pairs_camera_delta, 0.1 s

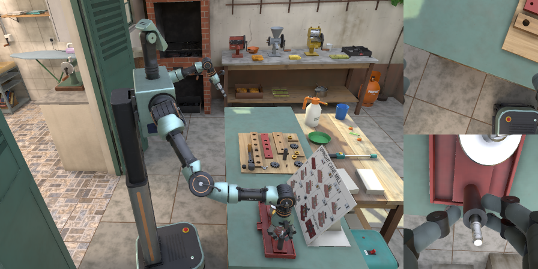R 333 431 1161, 8 85 52, 99 -12 4, 22, tips 0 -19 145, 12 19 146, -12 20 146. L 142 -308 1961, 46 69 56, 24 51 -83, 126, tips 0 75 145, 12 -74 147, -12 -74 147. Base. Camera 1100, -4 -85 -53

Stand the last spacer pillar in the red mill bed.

R: position x=-1 y=-31 z=-18 rotation rx=-0.2 ry=-0.6 rz=-0.1 grip=+5 thumb thumb_x=+0 thumb_y=-4 thumb_z=+0 index index_x=+0 index_y=+3 index_z=+0 middle middle_x=+0 middle_y=+3 middle_z=+0 | L: position x=+0 y=+0 z=+0 | base forward=+0 left=+0 turn_left=+0.0
